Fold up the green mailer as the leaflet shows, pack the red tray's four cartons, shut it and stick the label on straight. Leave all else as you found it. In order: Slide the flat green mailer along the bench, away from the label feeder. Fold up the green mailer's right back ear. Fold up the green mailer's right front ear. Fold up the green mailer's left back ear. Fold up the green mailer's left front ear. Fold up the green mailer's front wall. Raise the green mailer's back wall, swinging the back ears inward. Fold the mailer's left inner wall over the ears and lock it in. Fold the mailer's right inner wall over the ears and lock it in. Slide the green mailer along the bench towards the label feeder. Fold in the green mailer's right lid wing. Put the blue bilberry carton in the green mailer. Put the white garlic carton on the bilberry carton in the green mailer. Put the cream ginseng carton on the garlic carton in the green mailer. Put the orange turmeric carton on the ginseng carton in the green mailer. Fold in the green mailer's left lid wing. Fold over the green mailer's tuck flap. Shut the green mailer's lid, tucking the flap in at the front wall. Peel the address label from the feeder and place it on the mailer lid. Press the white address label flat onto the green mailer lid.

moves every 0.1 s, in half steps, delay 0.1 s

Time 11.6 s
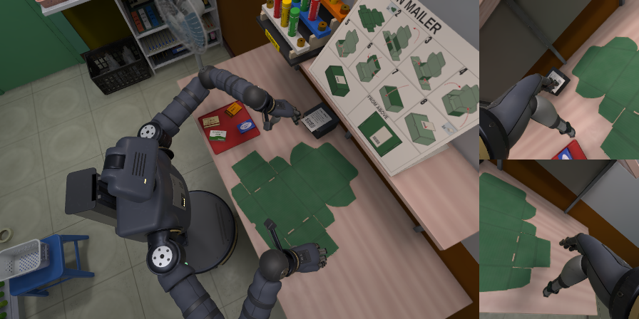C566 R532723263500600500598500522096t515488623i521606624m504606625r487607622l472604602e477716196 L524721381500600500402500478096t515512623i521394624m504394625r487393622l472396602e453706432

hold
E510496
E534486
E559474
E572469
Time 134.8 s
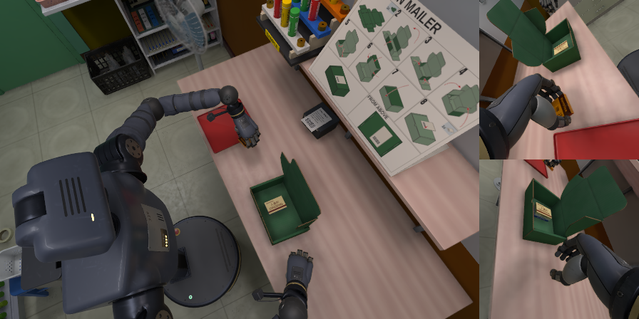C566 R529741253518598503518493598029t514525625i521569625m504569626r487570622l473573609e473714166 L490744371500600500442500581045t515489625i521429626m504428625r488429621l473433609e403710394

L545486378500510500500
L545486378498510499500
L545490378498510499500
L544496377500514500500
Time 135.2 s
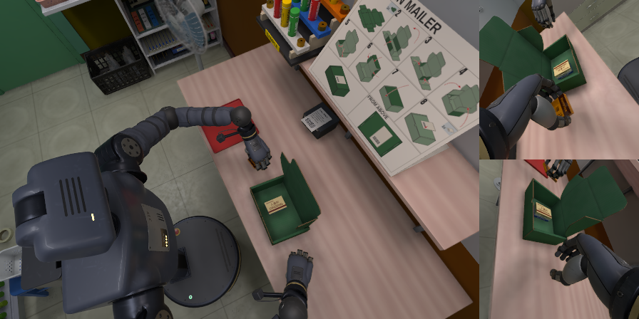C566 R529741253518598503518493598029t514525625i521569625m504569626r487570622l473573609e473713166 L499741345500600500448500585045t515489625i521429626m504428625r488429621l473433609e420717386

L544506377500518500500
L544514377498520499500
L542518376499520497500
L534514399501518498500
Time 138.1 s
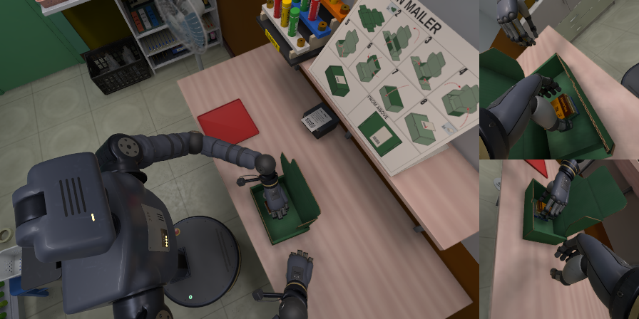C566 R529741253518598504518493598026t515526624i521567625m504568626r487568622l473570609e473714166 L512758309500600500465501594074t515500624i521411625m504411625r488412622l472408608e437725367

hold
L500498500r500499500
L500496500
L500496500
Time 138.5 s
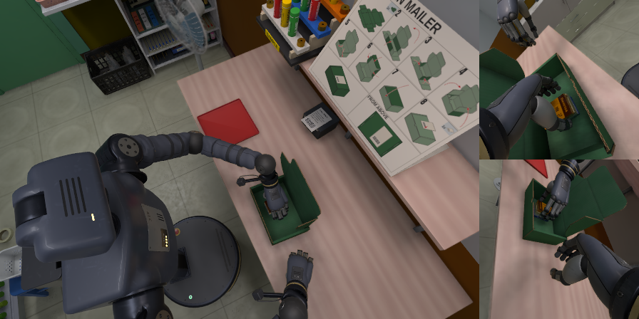C566 R529741253518598504518493598026t515526624i521567625m504568626r487568622l473570609e473713166 L512757309500600500465501594072t515497624i521410625m504410625r488409621l473407608e437725367

L500486500
L500470500
L497442507499498502500
L492412518499494502500
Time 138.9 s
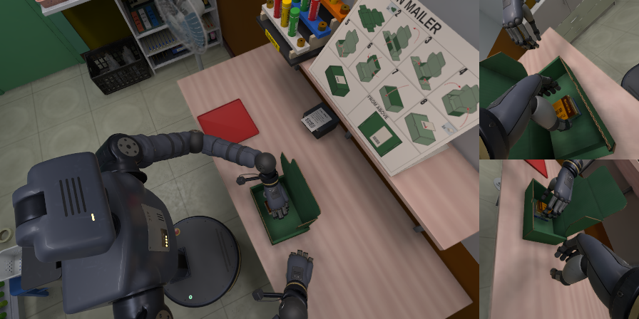C566 R529741253518598504518493598026t515526624i521567625m504568626r487568622l473570609e473714166 L512750310500600499464501593072t515497624i521410625m504410625r488409621l473407608e439723369

L483418547498484504500
L468454584495472506500e451492550
R484500526501486489500 L456486610494462508500
R458502567503462470500 L452498619494458508500
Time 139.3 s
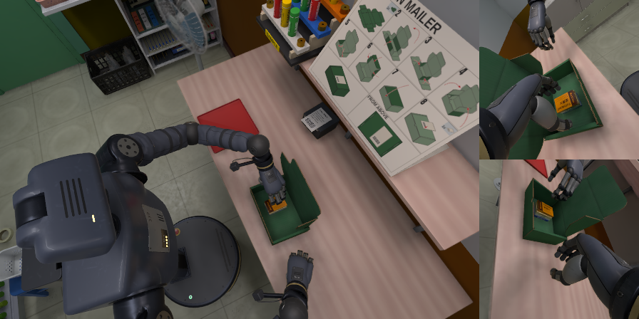C566 R528741255520598505514493599026t515526624i521567625m504568626r487568622l473570609e473714166 L506739325497600496447502585072t515497624i521410625m504410625r488409621l473407608e430720379

R438504597504444458500 L454498620494460508500
R432506603504438453500e502536543 L454496618494460508500
R456518581505448456500 L467494610488456512500
R494544541509470462500 L491492601475448517500
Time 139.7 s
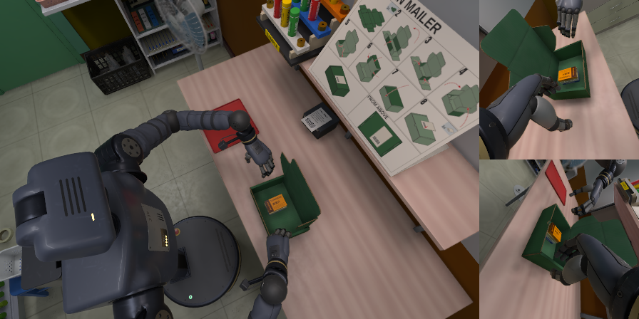C566 R517742276546586521470493595026t515526624i521567625m504568626r487568622l473570609e473721174 L496738350493599488423502564072t515497624i521410625m504410625r488409621l473407608e410716390

R528566515507490470500 L519492582459442521500
R549574514502498477500 L546490557449440520500
R561576521499500478500 L560492541444440520500
R562576524498500479500 L565492537442440521500
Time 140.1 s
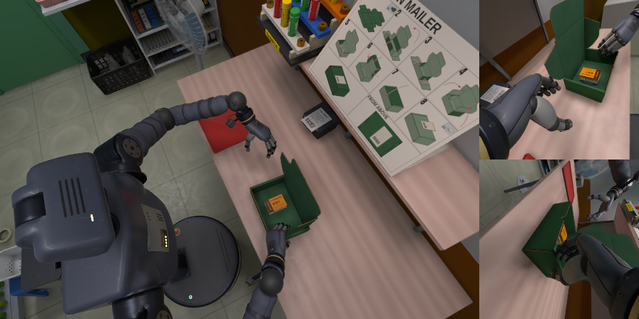C566 R526757280561575525465497594026t515526624i521567625m504568626r487568622l473570609e470725177 L504735362492586450403505524072t515497624i521410625m504410625r488409621l473407608e409717389

R546558519499502484500 L549494527455454517500
R523526508 L523496513480478506500
R503506499501500498500
L497500497
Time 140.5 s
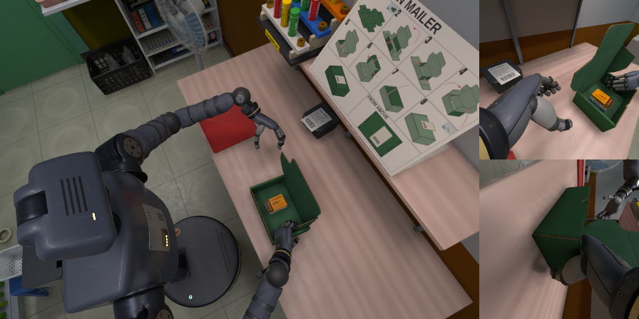C566 R533764283566571525465500594026t515526624i521567625m504568626r487568622l473570609e471728181 L511734365499574432400500502072t515497624i521410625m504410625r488409621l473407608e412719387

hold
hold
R501504498t500503500i500496500m500495500r500496500l499496500 L544508509487480499500t500504500i500496500m500496500r500496500l500497499
Rt500504500m500494500r500495500l499495500 L588516519473458496500t500512500i500488500m500488500r500490500l500492496
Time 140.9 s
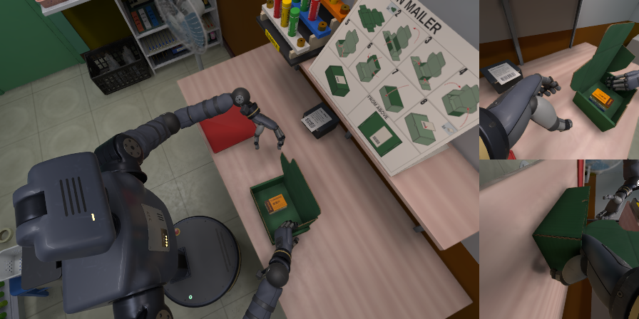C566 R533764283566571525465500594025t515527624i521566625m504567626r487567622l473569609e471727181 L514734366503572430400501497073t515497624i521409625m504409625r488408622l473407608e413720385

R501508498t500504500i500495500m500494500r500495500l500495500 L609522522468450494500t500515499m500485500r500488500l499489495
R501510498t500504500i500495500m500494500r500495500l500494500 L606522518469450495500r500491500l499491495
R499512497t500504500i500495500m500494500r500495500l500494500 L588518501474454495500i500496499r500494500
R500514496t500504500i500495500m500494500r500495500l500494500 L567512478478462494500r500496500
